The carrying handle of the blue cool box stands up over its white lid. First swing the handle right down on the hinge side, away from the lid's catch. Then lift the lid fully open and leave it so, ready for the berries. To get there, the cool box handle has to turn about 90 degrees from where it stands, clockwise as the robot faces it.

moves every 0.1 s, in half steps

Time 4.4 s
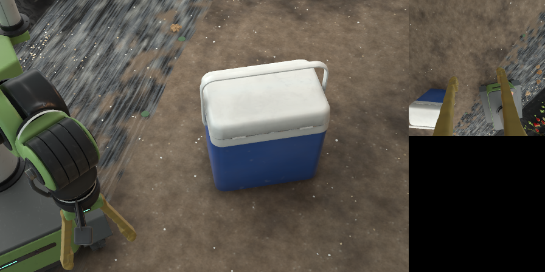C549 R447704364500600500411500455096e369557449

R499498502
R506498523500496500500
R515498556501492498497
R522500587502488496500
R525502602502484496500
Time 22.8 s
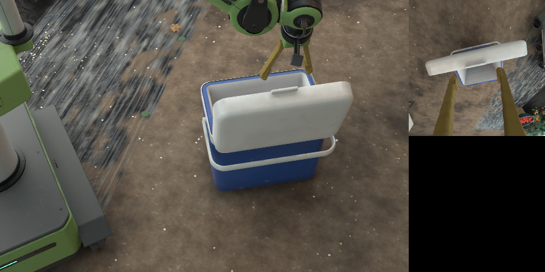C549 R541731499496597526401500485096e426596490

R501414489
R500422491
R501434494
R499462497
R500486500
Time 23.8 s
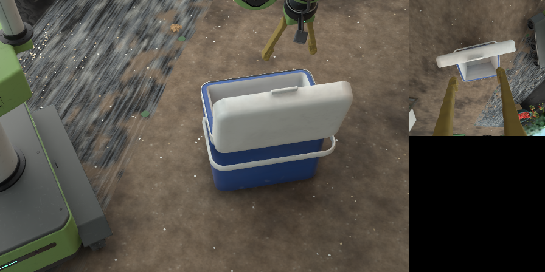C549 R542716497496597526401500485096e419588490

hold
hold
hold
hold
hold
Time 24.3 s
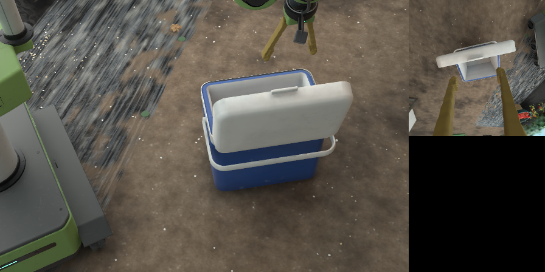C549 R542716497496597526401500485096e419588490

done
